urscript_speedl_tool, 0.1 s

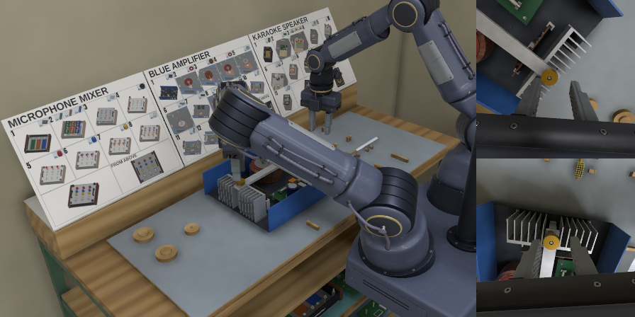R 201 743 1385, 0 100 1, 83 0 -56, 38. L -45 740 1164, 0 100 1, -23 1 -97, 38. Base. Camera 1730, -3 51 86, 100 6 0

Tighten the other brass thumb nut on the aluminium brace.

speedl(in_tool([0.161, 0.143, -0.106, 0.00, 0.00, 0.00]), a=5) # right
rq_move(167) # right
speedl(in_tool([-0.022, 0.164, -0.113, 0.03, -0.05, -1.53]), a=5) # left
rq_move(168) # left
set_base([0.000, 0.000, 0.00])
